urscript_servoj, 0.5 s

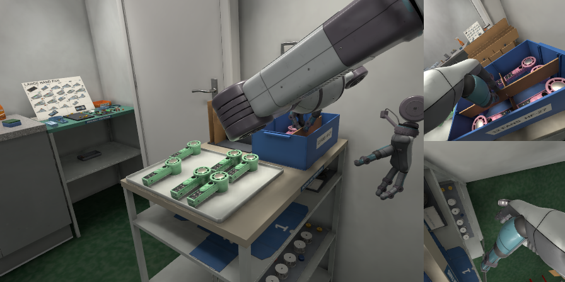R joints -17 13 -5 137 26 -97 142, 302 -120 789, 39 72 -58, -41 -42 -81, 119, tips 21 -14 152, 30 130 154, 6 130 155. L joints 68 21 -85 120 13 -109 98, 542 -75 931, 12 3 -99, -96 -24 -13, 0, tips 20 -49 153, 34 -66 154, 7 -66 154. Torso joints 540. Base. Camera -59 763 1237, 78 -53 -33, -58 -81 -7
servoj([-0.2998, 0.2304, -0.0952, 2.3931, 0.4578, -1.6847, 2.4773]) # right
rq_move(0) # right
set_thumb([0.021, -0.014, 0.152]) # right
set_index([0.030, 0.130, 0.154]) # right
set_middle([0.006, 0.130, 0.155]) # right
servoj([1.1901, 0.3721, -1.4892, 2.0940, 0.2266, -1.9044, 1.7117]) # left
rq_move(255) # left
set_thumb([0.020, -0.049, 0.153]) # left
set_index([0.034, -0.066, 0.154]) # left
set_middle([0.007, -0.066, 0.154]) # left
set_torso([0.540])
set_base([0.000, 0.000, 0.0000])

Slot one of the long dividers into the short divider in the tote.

servoj([-0.2990, 0.2304, -0.0949, 2.3928, 0.4584, -1.6852, 2.4773]) # right
servoj([1.1680, 0.3713, -1.4980, 2.0644, 0.2151, -1.8787, 1.7093]) # left
set_thumb([0.023, -0.082, 0.138]) # left
set_index([0.029, -0.049, 0.147]) # left
set_middle([0.007, -0.052, 0.146]) # left
set_base([0.000, 0.000, -0.0001])
